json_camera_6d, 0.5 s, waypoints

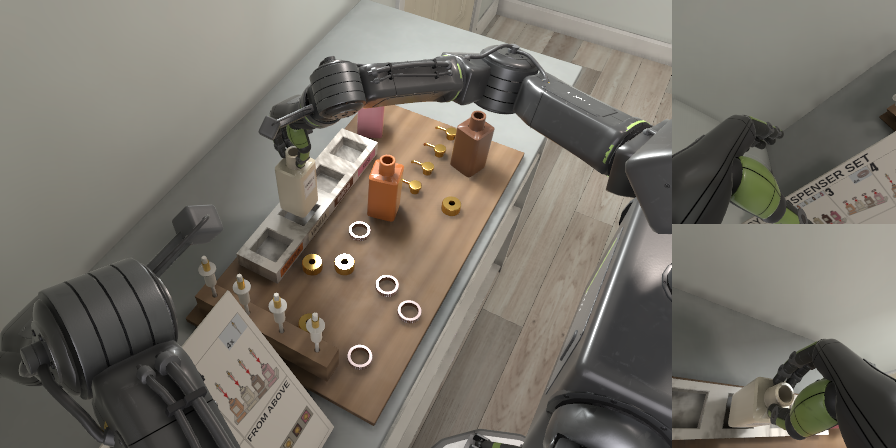R -70 -115 1031, 1 63 78, -60 -62 51, 21, tips 15 30 124, 24 65 125, 6 66 125, -10 43 56, -22 42 51. L -213 130 550, 1 62 78, 86 39 -32, 96, tips 15 12 123, 21 -106 124, 4 -106 125, -13 -107 122, -28 -104 102. Base. Camera 920, -1 -63 -78
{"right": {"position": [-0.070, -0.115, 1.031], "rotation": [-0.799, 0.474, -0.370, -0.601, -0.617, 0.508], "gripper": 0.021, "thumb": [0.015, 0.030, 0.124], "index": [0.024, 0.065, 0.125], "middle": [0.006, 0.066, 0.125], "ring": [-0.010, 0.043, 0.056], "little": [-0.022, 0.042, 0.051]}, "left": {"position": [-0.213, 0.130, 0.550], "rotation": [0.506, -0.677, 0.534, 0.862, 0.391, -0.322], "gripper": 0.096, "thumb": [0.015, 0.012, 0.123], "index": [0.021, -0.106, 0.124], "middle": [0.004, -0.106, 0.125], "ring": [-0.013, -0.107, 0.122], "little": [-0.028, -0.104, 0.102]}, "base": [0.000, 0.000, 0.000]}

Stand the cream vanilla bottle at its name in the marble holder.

{"right": {"position": [-0.070, -0.109, 1.038], "rotation": [-0.805, 0.451, -0.385, -0.593, -0.627, 0.506], "gripper": 0.006, "thumb": [0.016, 0.044, 0.120], "index": [0.023, 0.057, 0.123], "middle": [0.006, 0.059, 0.122], "ring": [-0.010, 0.043, 0.056], "little": [-0.022, 0.042, 0.051]}, "left": {"position": [-0.212, 0.130, 0.550], "rotation": [0.506, -0.677, 0.534, 0.862, 0.391, -0.322], "gripper": 0.096, "thumb": [0.015, 0.012, 0.123], "index": [0.021, -0.106, 0.124], "middle": [0.004, -0.106, 0.125], "ring": [-0.013, -0.107, 0.122], "little": [-0.028, -0.104, 0.102]}, "base": [0.000, 0.000, 0.000]}
